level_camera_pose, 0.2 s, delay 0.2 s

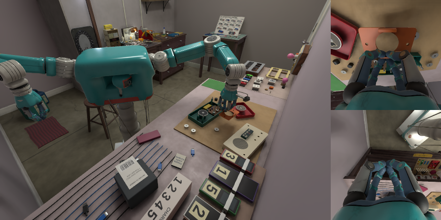R -561 421 520, 0 100 0, 99 0 16, 5, tips 0 -9 124, 9 0 124, 0 9 123, -9 0 123. L 311 503 663, 0 100 -1, -9 -1 -100, 6, tips 0 10 122, 10 0 122, 0 -10 122, -10 0 121. Base. Camera 598, -1 60 80, 100 2 0
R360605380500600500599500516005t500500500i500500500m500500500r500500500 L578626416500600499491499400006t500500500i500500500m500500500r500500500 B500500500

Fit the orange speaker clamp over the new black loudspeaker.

R360605380501600500599499516004m500500499 L564621422500600500490500400000t500493496i489500494m500512493r510500494
